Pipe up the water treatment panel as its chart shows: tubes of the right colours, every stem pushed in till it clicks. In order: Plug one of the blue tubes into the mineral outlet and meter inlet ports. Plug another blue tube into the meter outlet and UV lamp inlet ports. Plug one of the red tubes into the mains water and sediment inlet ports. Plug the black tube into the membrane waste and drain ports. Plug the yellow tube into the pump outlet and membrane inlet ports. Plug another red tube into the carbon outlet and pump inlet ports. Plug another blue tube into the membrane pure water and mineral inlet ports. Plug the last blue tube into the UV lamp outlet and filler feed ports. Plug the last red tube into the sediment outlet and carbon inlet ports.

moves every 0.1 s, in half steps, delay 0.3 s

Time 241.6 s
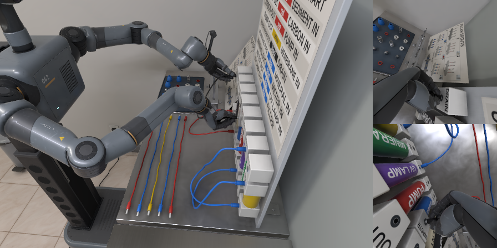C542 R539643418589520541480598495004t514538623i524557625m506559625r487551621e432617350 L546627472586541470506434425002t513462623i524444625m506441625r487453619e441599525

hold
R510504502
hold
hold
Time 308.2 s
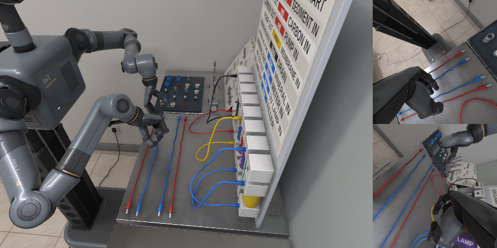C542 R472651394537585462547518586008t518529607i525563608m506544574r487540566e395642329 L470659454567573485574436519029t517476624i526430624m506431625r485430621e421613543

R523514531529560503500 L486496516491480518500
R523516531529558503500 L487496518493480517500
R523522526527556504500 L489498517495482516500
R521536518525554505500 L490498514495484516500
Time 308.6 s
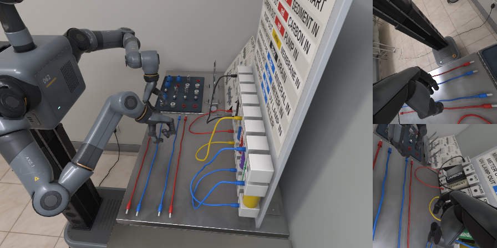C542 R477655401518594470580504559009t517528608i526564609m506544575r487540567e398649341 L466659458557582490579449535029t517476624i526430624m506431625r485430621e418612545

R519560506524548503500 L489498510496486513500
R519588493519540501500 L493498508496490509500
R515598485514532502500 L496498505497494506500
R511590483512524501500 L496498502498496505500
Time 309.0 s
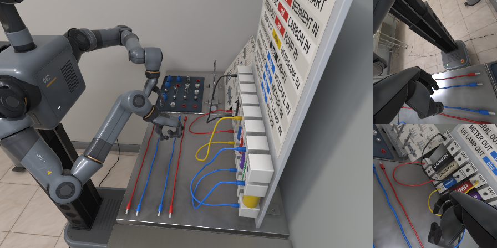C542 R481661407504599486598499520009t517528608i526564609m506544575r487540567e399655353 L463658462547588493579461548029t517476624i526430624m506431625r485430621e414610548

R509566486509516500500 L498500501
R505534493504508500500
R501512497
hold
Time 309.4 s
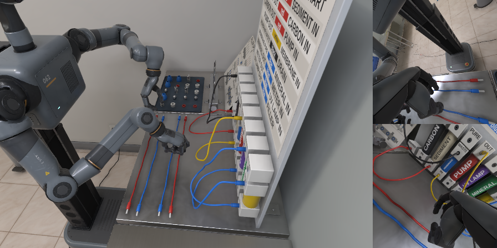C542 R485680405500600498600500494009t517528608i526564609m506544575r487540567e391660357 L462658463543590494578467554029t517476624i526430624m506431625r485430621e413609549

hold
hold
hold
hold
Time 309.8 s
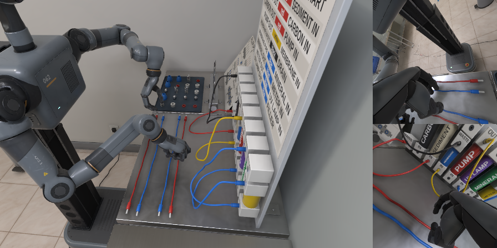C542 R485685404500600500600500490009t517528608i526564609m506544575r487540567e389661357 L462658464542590494578467554029t517476624i526430624m506431625r485430621e413609549

R500504504
R500510509502502499500
R502526521502504499500
R503540532500504500500
R503540528
R501534515500502500500
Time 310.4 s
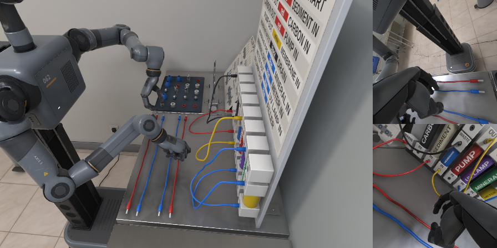C542 R485686405500600500599500490009t517528608i526564609m506544575r487540567e389661358 L462658463542590494578467554029t517476624i526430624m506431625r485430621e413609549

R498530505
R498524501
R500516500
hold
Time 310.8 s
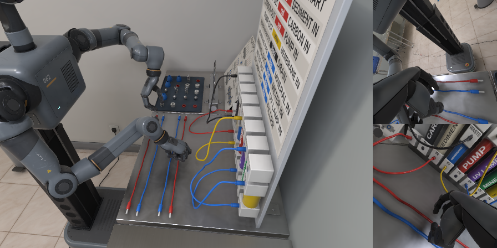C542 R486694411500600500599500487009t517528608i526564609m506544575r487540567e389662362 L462658464542590494578467554029t517476624i526430624m506431625r485430621e413609549

R500504500t501500500
hold
hold
Rt501503500i500498500
